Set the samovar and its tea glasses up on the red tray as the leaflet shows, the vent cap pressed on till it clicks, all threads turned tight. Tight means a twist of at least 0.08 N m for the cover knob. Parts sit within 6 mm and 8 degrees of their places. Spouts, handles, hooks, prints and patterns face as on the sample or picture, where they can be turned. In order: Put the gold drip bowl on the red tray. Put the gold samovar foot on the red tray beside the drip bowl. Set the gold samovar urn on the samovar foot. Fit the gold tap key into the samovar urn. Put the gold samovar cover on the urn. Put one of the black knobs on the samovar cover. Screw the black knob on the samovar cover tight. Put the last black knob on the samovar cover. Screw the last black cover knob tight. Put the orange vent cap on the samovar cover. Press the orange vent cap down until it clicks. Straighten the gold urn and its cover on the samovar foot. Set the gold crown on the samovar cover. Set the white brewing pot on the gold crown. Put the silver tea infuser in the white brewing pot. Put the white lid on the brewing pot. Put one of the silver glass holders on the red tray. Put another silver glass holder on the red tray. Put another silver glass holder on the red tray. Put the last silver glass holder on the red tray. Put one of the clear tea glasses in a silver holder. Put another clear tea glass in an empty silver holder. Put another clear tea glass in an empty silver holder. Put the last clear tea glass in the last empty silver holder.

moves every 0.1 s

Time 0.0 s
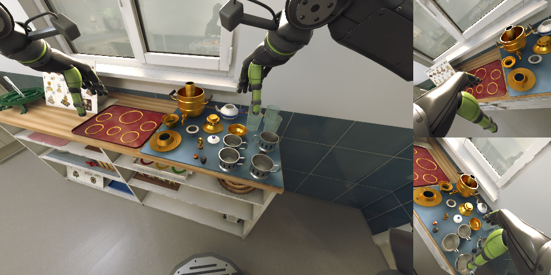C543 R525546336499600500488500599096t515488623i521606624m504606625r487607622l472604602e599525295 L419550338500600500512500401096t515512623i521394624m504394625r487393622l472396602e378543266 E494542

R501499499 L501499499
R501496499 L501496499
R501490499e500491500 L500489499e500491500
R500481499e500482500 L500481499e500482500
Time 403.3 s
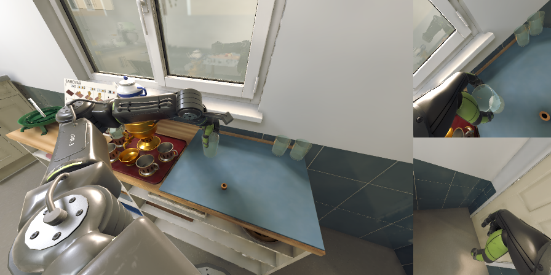C541 R636565228500600500591500542038t515510624i515584625m506543574r490540566l478539560e611558152 L499593356501600501462501407060t516490624i524415626m506414625r490457556l478458551e412556328 E537540

L437484498499479501500
L437483498499479501500
L436483498500478500500
L436484498500478500500
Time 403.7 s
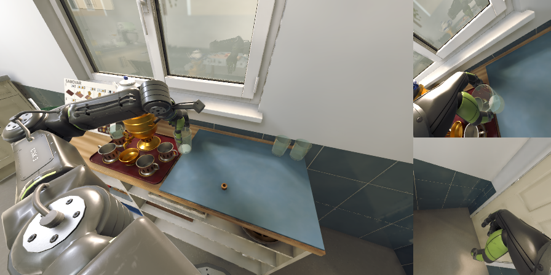C541 R636565228500600500591500542038t515510624i515584625m506543574r490540566l478539560e611558152 L472587354501600501493501400060t516490624i524415626m506414625r490457556l478458551e396557313 E537540

L437484499499479501500
L438484499499479501500e479507463
L437484500500479501500e483510465
L437485501500479501500e484511467
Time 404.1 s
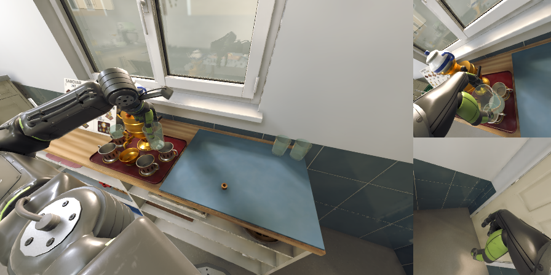C541 R636565228500600500591500542038t515510624i515584625m506543574r490540566l478539560e612558153 L445581353501600501524500403060t516490624i524415626m506414625r490457556l478458551e386560296 E537540

L437489504500479501500e488504469
L437492507499479501500t501471495i498516498e488492469
L437493511499479500500e491487472
L438496514500479501500e496490481
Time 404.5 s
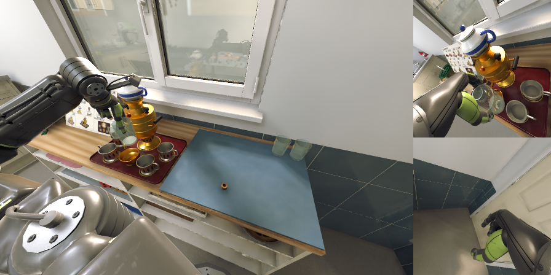C541 R636565228500600500591500542038t515510624i515584625m506543574r490540566l478539560e612558153 L417577355501600500553499415060t516490624i524415625m506415625r490457556l478458551e382558283 E537540

L440501519501479501500
L442506523500479501500
L443510527500481501500
L447516527501484501500
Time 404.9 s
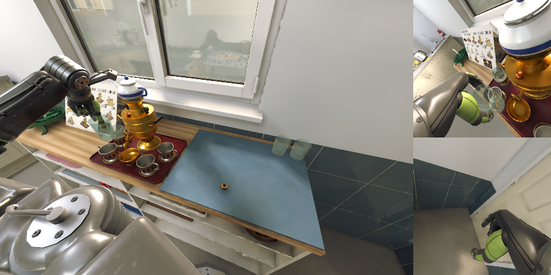C541 R636565228500600500591500542038t515510624i515584625m506543574r490540566l478539560e612558153 L391579364501600500576499435060t516490624i524415625m506415625r490457556l478458551e382556281 E537540

L457530523501488501500
L469541517500493501500e500505502
L484542509
L496535504
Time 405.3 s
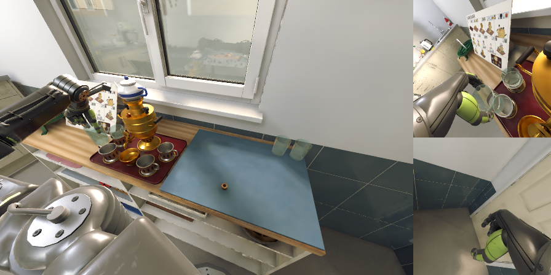C541 R636565228500600500591500542038t515510624i515584625m506543574r490540566l478539560e612558152 L377595371501600500583499445060t516490624i524415625m506415625r490457556l478458551e382557282 E537540

L502520501
L503506501
hold
hold
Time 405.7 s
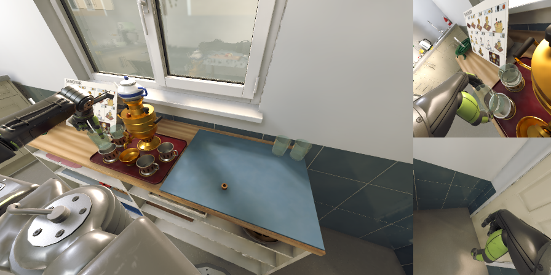C541 R636565228500600500591500542038t515510624i515584625m506543574r490540566l478539560e612558153 L376600371500600500583500444060t516490624i524415625m506415625r490457556l478458551e382557282 E537540

hold
hold
hold
L504499501t500470495m500515497
hold
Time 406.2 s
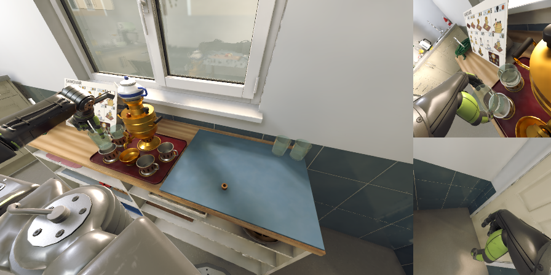C541 R636565228500600500591500542038t515510624i515584625m506543574r490540566l478539560e612558153 L377600371500600500583500444060t515490624i524415625m506415625r490457556l478458551e382557282 E537540

hold
L501498501
hold
L501499500
L501502500
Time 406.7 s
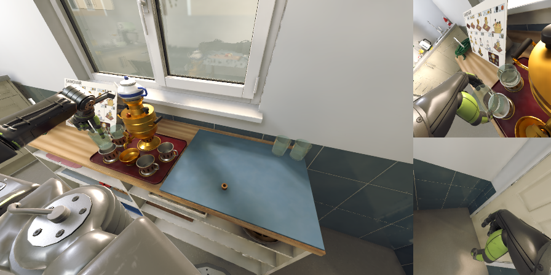C541 R636565228500600500591500542038t515510624i515584625m506543574r490540566l478539560e612558153 L377600371500600500583500444060t514490624i524416625m506415625r490457556l478458551e382557282 E537540

L500506500
L500511500
L501513500
L501514501
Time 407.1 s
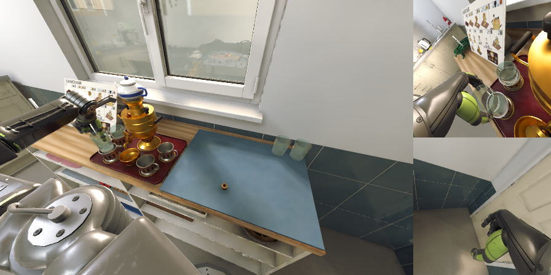C541 R636565228500600500591500542038t515510624i515584625m506543574r490540566l478539560e612558153 L377605371500600500583500444060t514490624i524416625m506415625r490457556l478458551e382557282 E537540

L501515501
L501515500
L501514500
L501513500
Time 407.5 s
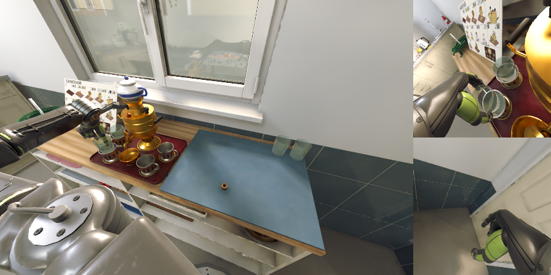C541 R636565228500600500591500542038t515510624i515584625m506543574r490540566l478539560e612558153 L377612371500600500583500444060t514490624i524416625m506415625r490457556l478458551e382557282 E537540

L502512500t503470495i498515499
L501508500
L501504501
L501502500
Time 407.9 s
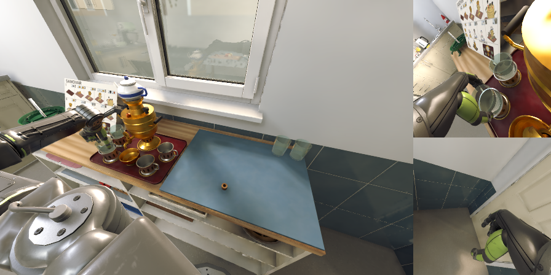C541 R636565228500600500591500542038t515510624i515584625m506543574r490540566l478539560e612558153 L377616372500600500583500444061t515490624i524415625m506415625r490457556l478458551e382557283 E537540

hold
L501500500
hold
Lt501477497i499512499m500511498
Lt500492500i500504500m500504500
Lt500501500i500499500m500499500
Lt500503500i500497500m500497500
L501498500t500504500i500495500m500495500
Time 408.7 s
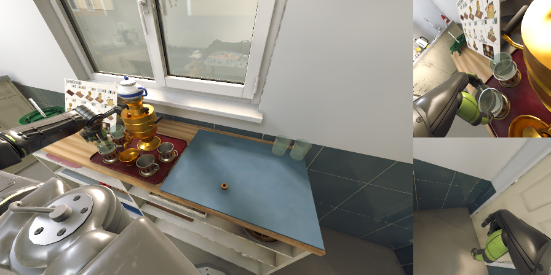C541 R636565228500600500591500542038t515510624i515584625m506543574r490540566l478539560e612558153 L377616371500600500583500444065t515493624i524413625m506413625r490457556l478458551e382557283 E537540

L501494500t500513500i500488500m500488500r500502504l501502504
L501487500t500510500i500492500m500492500l500501503e499504499
L502475500t500505500i500497500m500497500r500502507l501502505
L506463499500501500500t500499500r500500504l500500503
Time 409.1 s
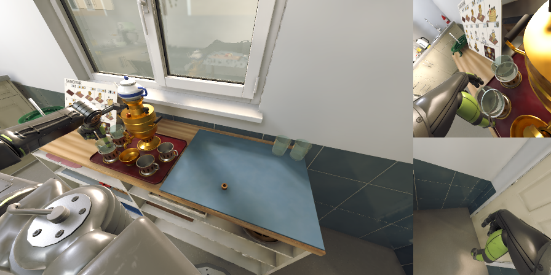C541 R636565228500600500591500542038t515510624i515584625m506543574r490540566l478539560e612558153 L377611371500600500583500444085t515504624i524404626m506403625r490459560l478460555e382558282 E537540

L517457495500504500500r500500504l500500503
L530456490500507500500l500500502
L542466484501510499500r500500502
L551477480501513499500l500500501e498503491
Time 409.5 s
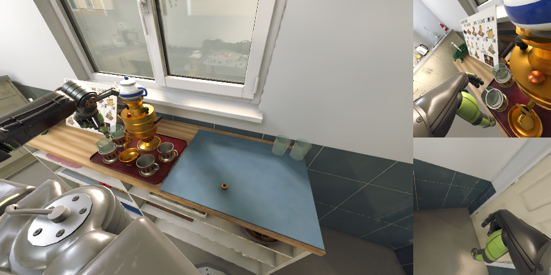C541 R636565228500600500591500542038t515510624i515584625m506543574r490540566l478539560e612558153 L389594367501600501577500436083t515502625i524405626m506404625r490459564l478460558e381556279 E537540

L555485479501514499500r500501501l501500501e499505495
L557488480501515498500r500501501
L559491484501515497500
L560493488501515498500l500501501
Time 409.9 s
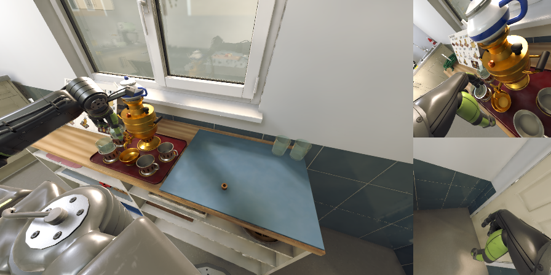C541 R636565228500600500591500542038t515510624i515584625m506543574r490540566l478539560e612558153 L413588359503600503562501421083t515502625i524405626m506404625r490460566l479460559e381558279 E537540

L561496494500514498500
L562499500500515497500
L561503507500515497500
L560505513500515498500
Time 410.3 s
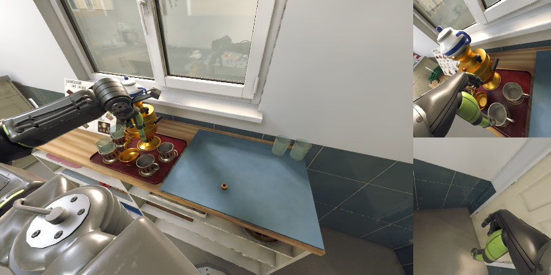C541 R636565228500600500591500542038t515510624i515584625m506543574r490540566l478539560e612558153 L438587358506600503543500410083t515502625i524405626m506404625r490460566l479461560e384557292 E537540

L558507518501514498500
L556509523501514497500
L554511526500514497500
L552512529500515498500
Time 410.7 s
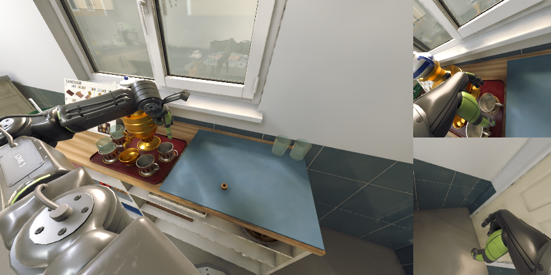C541 R636565228500600500591500542038t515510624i515584625m506543574r490540566l478539560e611558153 L463591368510599502523500403083t515502625i524405626m506404625r490460566l479461560e395557311 E537540

L550513531501515498500
L550514531501514498500
L549514531501514497500e532503529
L549515531501514497500e533503527
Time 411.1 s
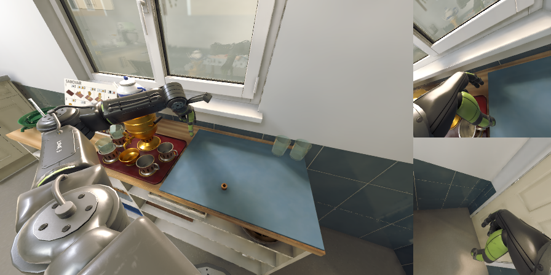C541 R636565228500600500591500542038t515510624i515584625m506543574r490540566l478539560e611558152 L484598381513599500502499400083t515502625i524405626m506404625r490460566l479461560e408559325 E537540

L545516530501511498500e534504524
L539519526501507499500
L525521517501504499500
L510523508
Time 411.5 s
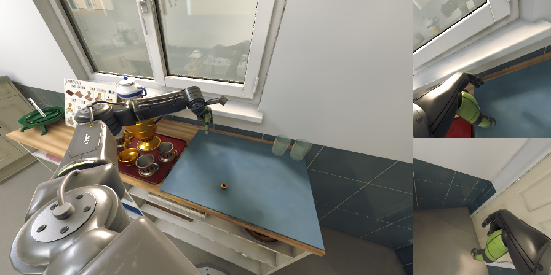C541 R636565227500600500591500542038t515510624i515584625m506543574r490540566l478539560e611558152 L501605391515599498489500401083t515502625i524405626m506404625r490460566l479461560e421561334 E537540

L500515502
hold
L498499500
hold
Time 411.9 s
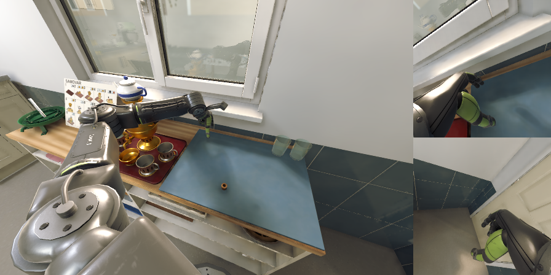C541 R636565228500600500591500542038t515510624i515584625m506543574r490540566l478539560e611558152 L501609392515599499489500401083t515502625i524405626m506404625r490460566l479461560e422563334 E537540

hold
hold
L498499500
L497499499
hold
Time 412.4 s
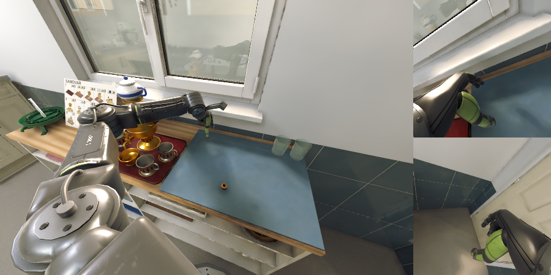C541 R636565228500600500591500542038t515510624i515584625m506543574r490540566l478539560e611558152 L501609392515599499489500401083t515502625i524405626m506404625r490460566l479461560e421563334 E537540

hold
hold
B501498500
B503492500
B506481500
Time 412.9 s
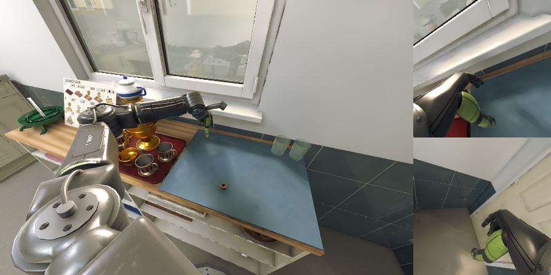C541 R636564227501600500591499542038t515510624i515584625m506543574r490540566l478539560e612558152 L501609392515599499489500401083t515502625i524405626m506404625r490460566l479461560e422563334 E537540

B509470500
B512459500
B515450500
B517444500
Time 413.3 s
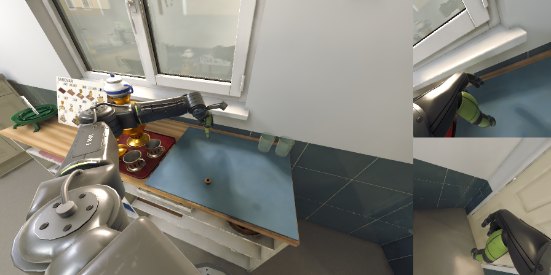C541 R636565227500600500591500542038t515510624i515584625m506543574r490540566l478539560e609558153 L501609392515599499489500401083t515502625i524405626m506404625r490460566l479461560e419563335 E537540

B518441500
B519438500
B519438501
B518440501
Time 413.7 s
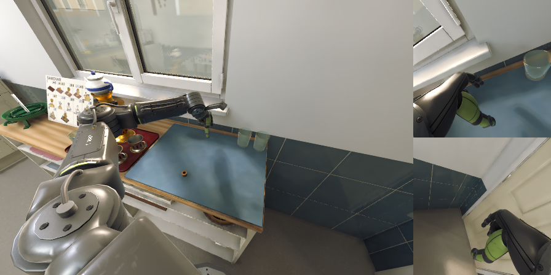C541 R636565228500600500591500542038t515510624i515584625m506543574r490540566l478539560e608558154 L500609392515599499489500401083t515502625i524405626m506404625r490460566l479461560e418563335 E537540

B517444500
B516450500
B513458500
B510468500
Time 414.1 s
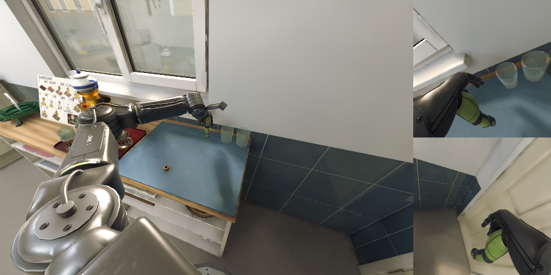C541 R635565228500600500591500542038t515510624i515584625m506543574r490540566l478539560e608558153 L500609392515599499489500401083t515502625i524405626m506404625r490460566l479461560e418563335 E537540

B506478500
B503489500
hold
hold
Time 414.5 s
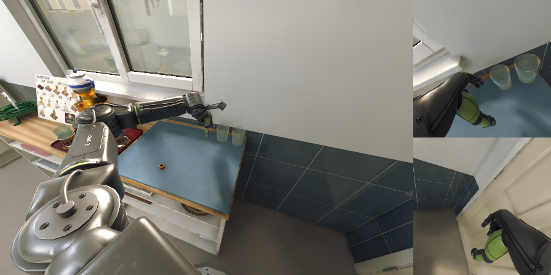C541 R635565228500600500591500542038t515510624i515584625m506543574r490540566l478539560e611558153 L500609392515599499489500401083t515502625i524405626m506404625r490460566l479461560e420563334 E537540

hold
hold
hold
hold
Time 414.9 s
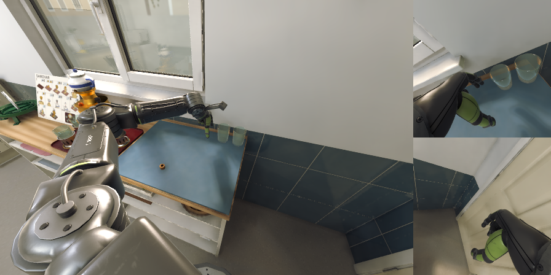C541 R636565228500600500591500542038t515510624i515584625m506543574r490540566l478539560e611558152 L501609392515599499489500401083t515502625i524405626m506404625r490460566l479461560e421563334 E537540

hold
hold
L501489500t500503500i500497500m500497500
L507480501500502500500t500504500i500496500m500496500
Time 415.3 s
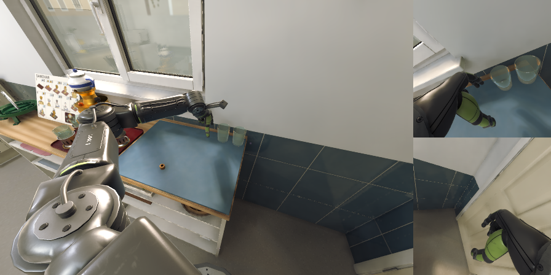C541 R636565227500600500591500542038t515510624i515584625m506543574r490540566l478539560e611558152 L501606392515599499489500401087t515504625i524403626m506403626r490460566l479461560e422562334 E537540

L523482504500507499500
L540491507500511498500
L552499509499514498500
L556503509499515498500
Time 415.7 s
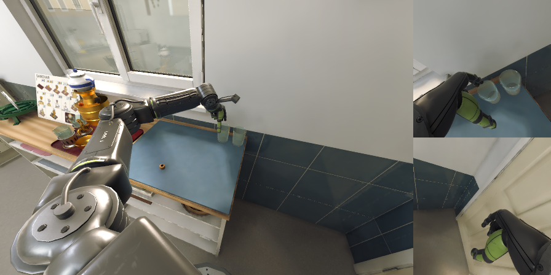C541 R636565228500600500591500542038t515510624i515584625m506543574r490540566l478539560e611558152 L519603395517598495472499404091t515506625i524400626m506401625r490460566l479461560e433562339 E537540

L555505509500515498500
L551506508500514498500e545502508
L540508506500510498500
L526510504500505499500
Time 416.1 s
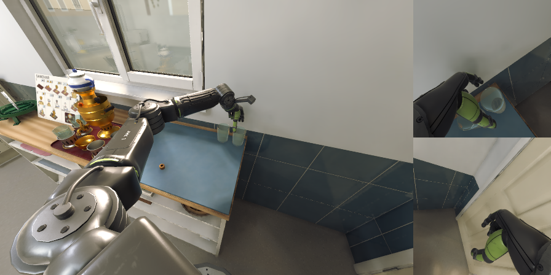C541 R636565227500600500591500542038t515510624i515584625m506543574r490540566l478539560e611558152 L539607399517598491455499411091t515506625i524401626m506401625r490460566l479461560e451564343 E537540

L512507502
hold
hold
hold
